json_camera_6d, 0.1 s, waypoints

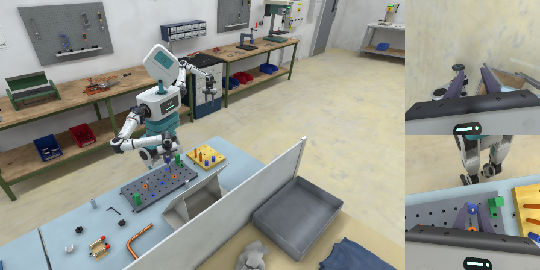R -247 176 1613, -10 61 79, 92 -23 30, 27. L 65 -284 2146, 2 83 56, 91 22 -35, 50. Base. Camera 1147, -2 -83 -56
{"right": {"position": [-0.247, 0.176, 1.613], "rotation": [-0.367, -0.759, 0.537, 0.924, -0.233, 0.302], "gripper": 0.027}, "left": {"position": [0.065, -0.284, 2.146], "rotation": [0.412, -0.512, 0.753, 0.911, 0.217, -0.351], "gripper": 0.050}, "base": [0.000, 0.000, 0.000]}

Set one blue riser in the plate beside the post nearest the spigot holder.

{"right": {"position": [-0.262, 0.204, 1.630], "rotation": [-0.402, -0.754, 0.520, 0.907, -0.249, 0.340], "gripper": 0.001}, "left": {"position": [0.065, -0.285, 2.147], "rotation": [0.422, -0.511, 0.748, 0.906, 0.220, -0.361], "gripper": 0.050}, "base": [0.000, 0.000, 0.000]}
